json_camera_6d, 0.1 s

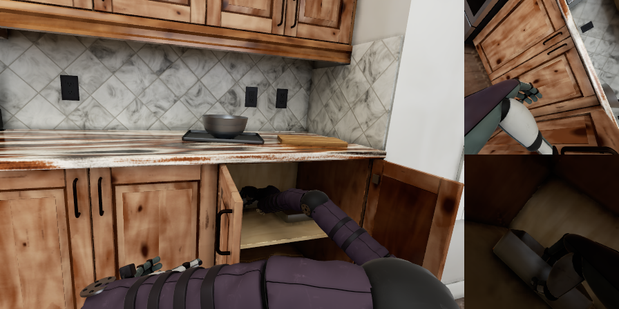R 52 269 1485, -34 68 65, -43 -72 54, 1, tips 16 29 140, 21 47 141, 4 43 140, -13 42 136, -28 46 122. L -129 247 615, 53 -17 83, 81 -22 -55, 114, tips 15 24 137, 21 -109 141, 4 -109 141, -13 -110 136, -28 -111 118. Camera 610, 5 -98 -21
{"right": {"position": [0.052, 0.269, 1.485], "rotation": [-0.837, 0.099, -0.538, -0.433, -0.722, 0.540], "gripper": 0.001, "thumb": [0.016, 0.029, 0.140], "index": [0.021, 0.047, 0.141], "middle": [0.004, 0.043, 0.140], "ring": [-0.013, 0.042, 0.136], "little": [-0.028, 0.046, 0.122]}, "left": {"position": [-0.129, 0.247, 0.615], "rotation": [-0.274, -0.962, -0.021, 0.806, -0.217, -0.551], "gripper": 0.114, "thumb": [0.015, 0.024, 0.137], "index": [0.021, -0.109, 0.141], "middle": [0.004, -0.109, 0.141], "ring": [-0.013, -0.110, 0.136], "little": [-0.028, -0.111, 0.118]}}

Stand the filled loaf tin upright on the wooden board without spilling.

{"right": {"position": [0.064, 0.268, 1.470], "rotation": [-0.794, 0.111, -0.598, -0.478, -0.722, 0.500], "gripper": 0.000, "thumb": [0.016, 0.042, 0.136], "index": [0.020, 0.036, 0.136], "middle": [0.004, 0.040, 0.139], "ring": [-0.013, 0.042, 0.136], "little": [-0.028, 0.044, 0.121]}, "left": {"position": [-0.129, 0.247, 0.615], "rotation": [-0.273, -0.962, -0.022, 0.806, -0.216, -0.551], "gripper": 0.114, "thumb": [0.015, 0.024, 0.137], "index": [0.021, -0.109, 0.141], "middle": [0.004, -0.109, 0.141], "ring": [-0.013, -0.110, 0.136], "little": [-0.028, -0.111, 0.118]}}
